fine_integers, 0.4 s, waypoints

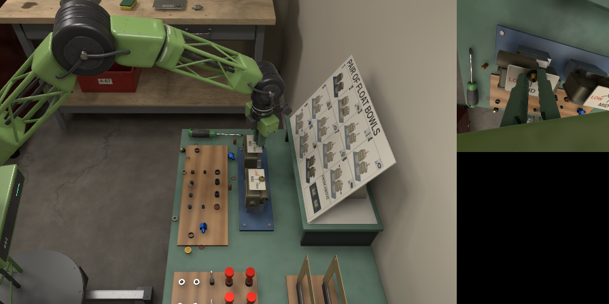R 999 42 1013, 0 -1 -100, 32 -95 0, 16. Base. Camera 740 -722 1866, 14 65 -75, 98 -20 1
99920,4214,101257,30959,5077,-79,1571,0,0,0

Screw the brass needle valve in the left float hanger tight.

99919,4212,101149,27860,14392,-54,1622,10,-1,0
